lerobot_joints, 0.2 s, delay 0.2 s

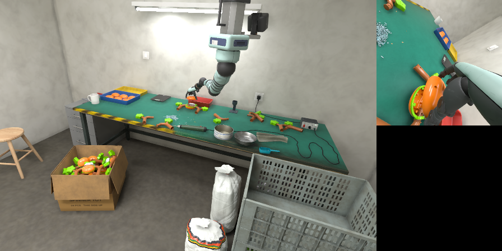R joints -59 47 49 -47 -50 -22, 235 679 891, 24 23 -94, -56 83 6, 65, tips 13 -9 124, 25 99 125, 5 45 63, -12 43 56, -28 41 51. Torso joints 279. Base. Camera -923 -947 1544, 52 74 -44, 83 -55 5
{"j1.pos": -59.0, "j2.pos": 46.7, "j3.pos": 48.9, "j4.pos": -47.2, "j5.pos": -49.7, "j6.pos": -22.4, "grip.pos": 68, "thumb_x.pos": 13.5, "thumb_y.pos": -8.7, "thumb_z.pos": 124.0, "index_x.pos": 25.3, "index_y.pos": 98.9, "index_z.pos": 125.4, "middle_x.pos": 5.0, "middle_y.pos": 44.6, "middle_z.pos": 62.9, "ring_x.pos": -11.8, "ring_y.pos": 43.0, "ring_z.pos": 55.8, "little_x.pos": -27.8, "little_y.pos": 40.5, "little_z.pos": 51.0, "t1.pos": 278.5, "forward.pos": 0.0, "left.pos": 0.0, "turn_left.pos": 0.0}

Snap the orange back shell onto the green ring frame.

{"j1.pos": -58.9, "j2.pos": 46.5, "j3.pos": 49.1, "j4.pos": -47.3, "j5.pos": -49.8, "j6.pos": -22.4, "grip.pos": 53, "thumb_x.pos": 14.4, "thumb_y.pos": 4.9, "thumb_z.pos": 126.9, "index_x.pos": 24.3, "index_y.pos": 85.2, "index_z.pos": 127.3, "middle_x.pos": 5.0, "middle_y.pos": 44.6, "middle_z.pos": 62.8, "ring_x.pos": -11.6, "ring_y.pos": 43.0, "ring_z.pos": 55.7, "little_x.pos": -27.6, "little_y.pos": 40.6, "little_z.pos": 50.9, "t1.pos": 278.5, "forward.pos": -26.5, "left.pos": 60.1, "turn_left.pos": -4.7}
